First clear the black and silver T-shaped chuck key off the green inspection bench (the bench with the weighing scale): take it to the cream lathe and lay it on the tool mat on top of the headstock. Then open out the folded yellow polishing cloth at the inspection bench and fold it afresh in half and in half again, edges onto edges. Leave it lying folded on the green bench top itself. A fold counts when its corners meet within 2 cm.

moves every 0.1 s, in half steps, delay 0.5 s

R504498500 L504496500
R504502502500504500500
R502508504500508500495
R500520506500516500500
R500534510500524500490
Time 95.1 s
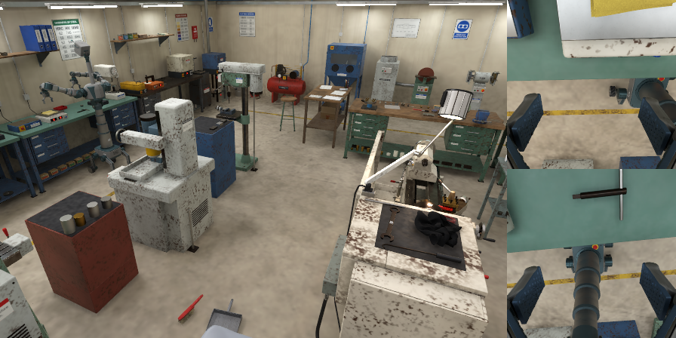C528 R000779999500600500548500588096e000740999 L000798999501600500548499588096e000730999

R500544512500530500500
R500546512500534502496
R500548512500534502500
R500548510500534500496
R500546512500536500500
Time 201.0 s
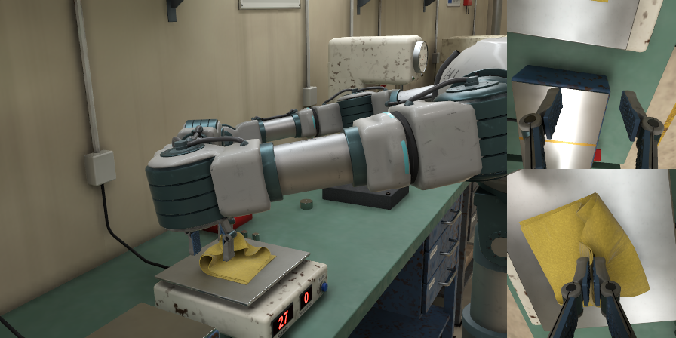C515 R480620530497597475436518574002e561557549 L477610482500600500589500454061e482551402

L505502509500502502500
L502498502500502502497
R504496497 L502496498
hold
hold
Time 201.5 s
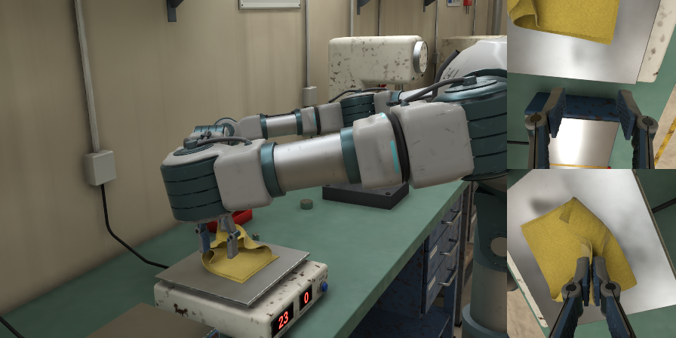C515 R479618538493593464448528581002e563558551 L479615495501600500587499451054e484554414

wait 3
R506496501 L502498498
L499498496
hold
L502496500
Le501496506
hold
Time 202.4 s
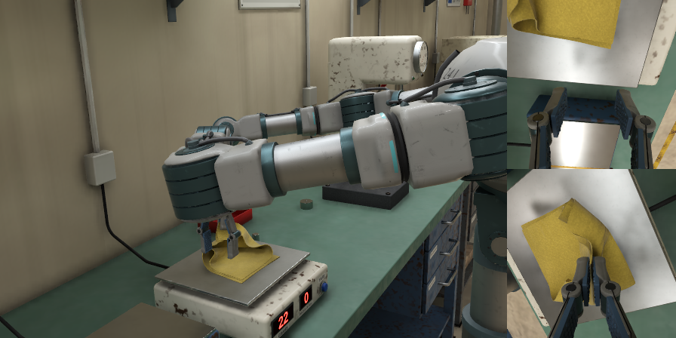C515 R479618538493593464449528581002e563558551 L479615495500600500587500450051e484554415

hold
L505504509
L509512521500502500500
L514526538500506500500
L518536554500510500500
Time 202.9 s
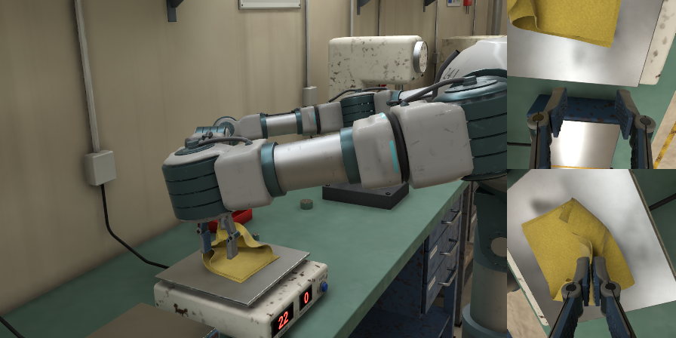C515 R479618539493593464449528581002e563558551 L479615495500600500587500450051e484554415

L521542564500510500500
R506496499 L519542564502510500500
L517540550502508502500
L513534535502506502500
L506526517
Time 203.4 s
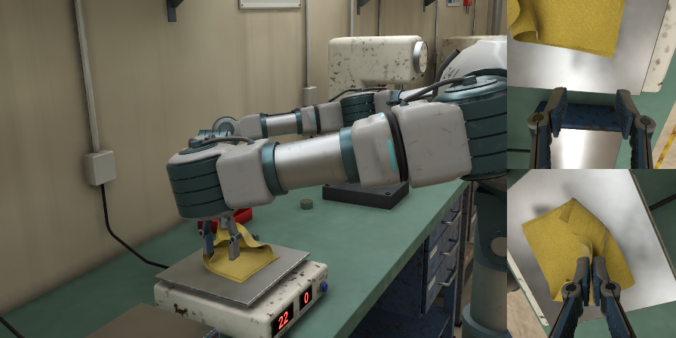C515 R479618539493593464449528581002e563558551 L480619499500600500586500448051e485555419

L503520504
L502514500
L502508498
L502502498
hold
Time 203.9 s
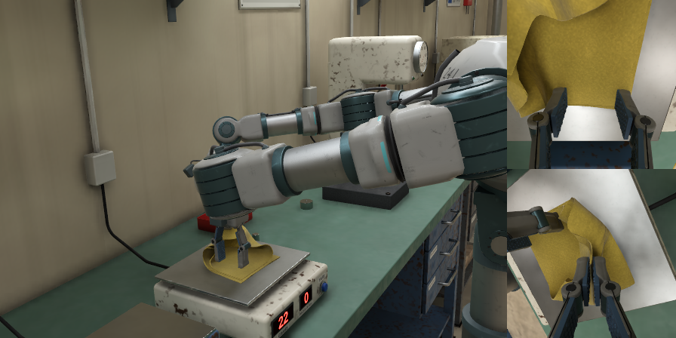C515 R479618539493593464448528581002e563558551 L484631514501600500581499441051e493562435

hold
L502500498500500500497
hold
L504500497
hold
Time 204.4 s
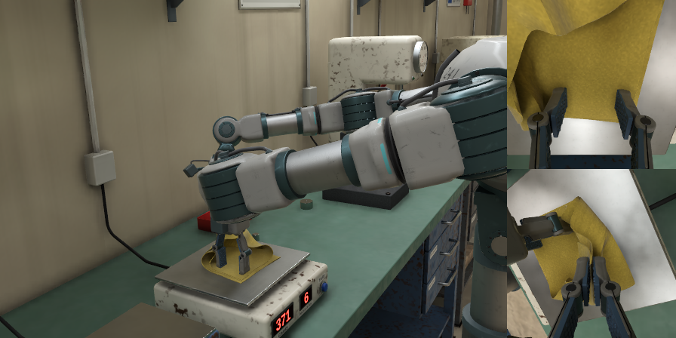C515 R480618539493593464449528581002e563558551 L484634515500600501581500441052e493563436

L502500498500500500496
L501500496
L501500496500500500497
hold
L502500498500500500496
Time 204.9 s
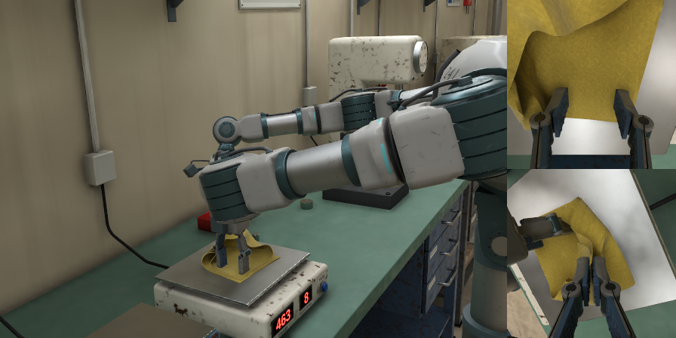C515 R479618539493593464449528581002e563558551 L484634515500600501581500441049e493563436

L501500496
L501500496500500500496
L502500498
L502500498500500500497
hold
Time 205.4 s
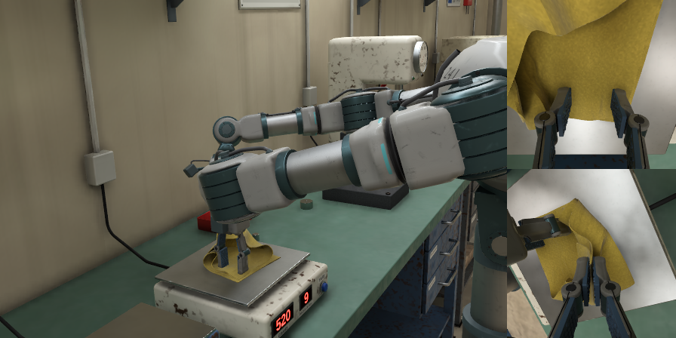C515 R480618539493593464449528581002e563558551 L484634515500600501581500441042e493563436

L501500496500500500493
L502500498
L502500498498500500494e503496510
Le503496508
L501502496500500500490
